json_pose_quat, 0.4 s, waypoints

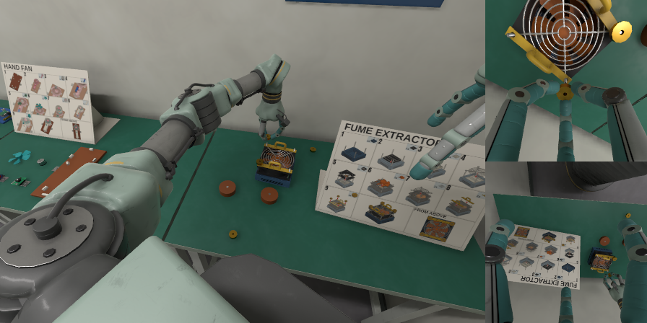R 448 -56 433, 0 0 -100, 0 100 0, 142, tips 0 -82 147, 71 41 147, -71 41 147. L 637 364 129, 0 0 -100, -100 -7 0, 19, tips 0 16 146, 16 -9 146, -15 -10 146. Base. Head 38 46. Camera 91 51 645, 54 43 -72, 62 -79 0
{"right": {"position": [0.448, -0.056, 0.433], "rotation": [0.001, -0.002, -1.000, 0.000], "gripper": 0.142, "thumb": [0.000, -0.082, 0.147], "index": [0.071, 0.041, 0.147], "middle": [-0.071, 0.041, 0.147]}, "left": {"position": [0.637, 0.364, 0.129], "rotation": [0.000, -0.730, 0.684, 0.002], "gripper": 0.019, "thumb": [0.000, 0.016, 0.146], "index": [0.016, -0.009, 0.146], "middle": [-0.015, -0.010, 0.146]}, "base": [0.000, 0.000, 0.000], "head": [0.663, 0.804]}

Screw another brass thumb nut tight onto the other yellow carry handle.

{"right": {"rotation": [0.002, -0.002, -1.000, 0.000]}, "left": {"position": [0.638, 0.363, 0.114], "rotation": [0.003, -0.777, 0.629, 0.001], "gripper": 0.004, "thumb": [0.000, 0.011, 0.144], "index": [0.009, -0.006, 0.143], "middle": [-0.007, -0.005, 0.142]}}
